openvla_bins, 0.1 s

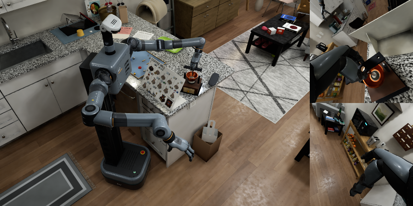R 135 260 1275, 2 70 72, 97 16 -18, 96, tips 16 -13 122, 29 106 123, 6 107 124, -18 107 121. L 325 -301 2053, 1 70 71, 36 -66 65, 27, tips 17 -24 124, 25 -67 125, 6 -67 125, -14 -42 56. Base. Camera 1494, -2 -70 -71

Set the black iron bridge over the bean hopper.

128 128 128 128 128 128 255 128 128 128 128 128 128 128 128 128 128 128 128 128 133 132 128 128 128 32 128 128 128 128 128 128 128 128 128 128 128 128 128 128 128
